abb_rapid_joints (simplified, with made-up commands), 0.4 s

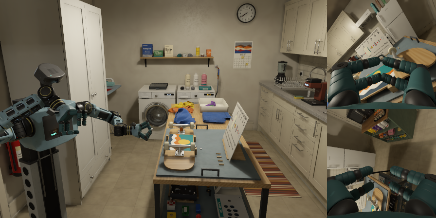R joints 111 59 -74 115 -109 87 33, 540 -228 392, 79 0 -61, -57 -36 -74, 30, tips 19 -23 109, 19 23 109, -19 23 109, -19 -23 109. L joints 12 64 -31 130 -29 -72 134, 546 347 200, 92 39 0, 29 -69 -66, 3, tips 19 9 109, 19 -10 109, -19 -5 107, -19 6 107. Torso joints 690. Base. Camera 1278 -896 738, -45 85 -26, 89 46 -1
T_ROB_R: MoveAbsJ [111.2,59.2,-73.7,114.9,-108.7,86.6,32.6], v10, fine, tool0;
T_ROB_R: g_MoveTo 29.9;
T_ROB_R: Set_thumb [18.6,-22.9,108.8];
T_ROB_R: Set_index [18.6,23.3,109.1];
T_ROB_R: Set_middle [-18.6,23.2,109.2];
T_ROB_R: Set_ring [-18.6,-23.0,108.9];
T_ROB_L: MoveAbsJ [12.2,63.6,-30.9,130.2,-29.1,-71.9,134.1], v10, fine, tool0;
T_ROB_L: g_MoveTo 2.9;
T_ROB_L: Set_thumb [18.6,9.1,109.1];
T_ROB_L: Set_index [18.6,-10.0,109.1];
T_ROB_L: Set_middle [-18.6,-5.5,107.2];
T_ROB_L: Set_ring [-18.6,5.8,107.1];
Set_torso [690.3];
Set_base [0.0,0.0,0.0];

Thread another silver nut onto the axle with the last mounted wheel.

T_ROB_R: MoveAbsJ [111.2,59.2,-73.7,114.8,-108.7,86.6,32.6], v10, fine, tool0;
T_ROB_R: g_MoveTo 30.3;
T_ROB_R: Set_thumb [18.6,-22.8,108.4];
T_ROB_R: Set_index [18.6,23.2,109.2];
T_ROB_R: Set_middle [-18.6,23.5,109.8];
T_ROB_R: Set_ring [-18.6,-23.3,109.0];
T_ROB_L: MoveAbsJ [12.2,56.1,-36.4,114.8,-40.4,-62.9,141.4], v200, fine, tool0;
T_ROB_L: g_MoveTo 0.0;
T_ROB_L: Set_thumb [18.6,4.2,105.7];
T_ROB_L: Set_index [18.6,-1.2,102.3];
T_ROB_L: Set_middle [-18.6,-0.8,103.7];
T_ROB_L: Set_ring [-18.6,0.2,103.2];
Set_base [-0.1,0.0,0.0];
